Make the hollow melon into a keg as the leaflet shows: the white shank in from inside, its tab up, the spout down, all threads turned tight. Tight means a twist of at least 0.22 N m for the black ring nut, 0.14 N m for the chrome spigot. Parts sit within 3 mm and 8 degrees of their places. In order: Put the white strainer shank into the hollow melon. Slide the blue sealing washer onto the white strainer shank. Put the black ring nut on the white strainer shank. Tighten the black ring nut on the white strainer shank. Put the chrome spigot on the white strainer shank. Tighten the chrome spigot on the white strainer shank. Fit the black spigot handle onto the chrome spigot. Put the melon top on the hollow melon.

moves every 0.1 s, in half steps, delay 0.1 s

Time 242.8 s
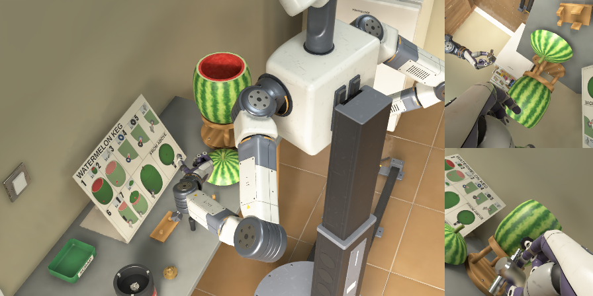C545 R543866639426562527436423501013t514527624i516565625m507545563r490543556l478542551e660807621 L459835568456500590421453461032t515486624i515421625m506456574r490459565l478461560e510792457

R480490523501460544500e459530608
R478488524498454541500
R478486524496452538500
R475482526494448529500
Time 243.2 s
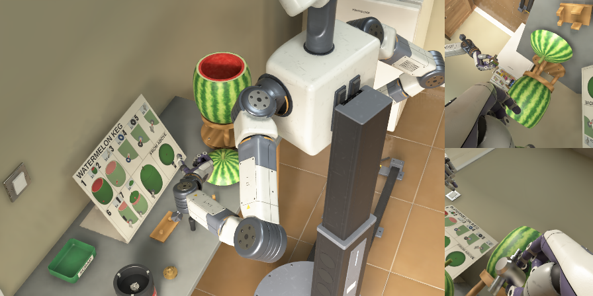C545 R538863643407536499465407486013t514527624i516565625m507545563r490543556l478542551e649813642 L458835567456500590421453461032t515486624i515421625m506456574r490459565l478461560e510792457

R472480526492442519500
R470480527491440512500t503517495
R468480527492440506500
R466478525492440506500
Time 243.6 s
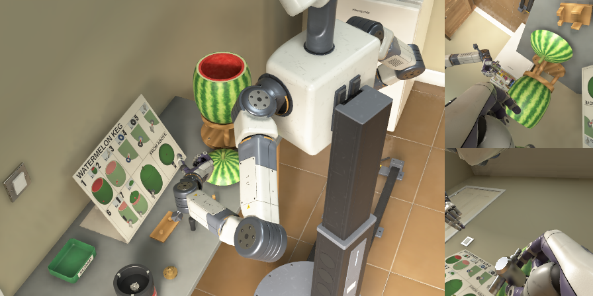C545 R532858647413524458483404480013t515527624i516565625m507545563r490543556l478542551e634817658 L459835567456500590421453461032t515486624i515421625m506456574r490459565l478461560e510792457

R465478524492442506500
R464482522494454505500
R462486519495466504500
R464494515497482500500
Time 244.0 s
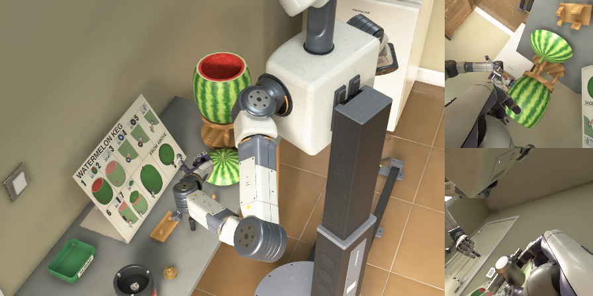C545 R525854651432518429493402481013t516527624i516565625m507545563r490543556l478542551e616822667 L458835567456500590421453461032t515486624i515421625m506456574r490459565l478461560e510792457

R467498512500494500500
R478498507500500500500
hold
R500500500
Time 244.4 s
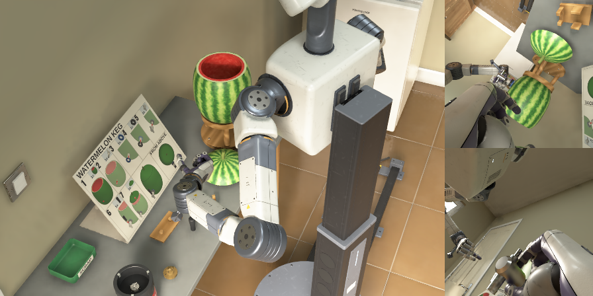C545 R521854652434518427494402481013t516527624i516565625m507545563r490543556l478542551e611823668 L459835567456500590421453461032t515486624i515421625m506456574r490459565l478461560e510792457

hold
hold
R497500502502502499500
R494502502503502498500
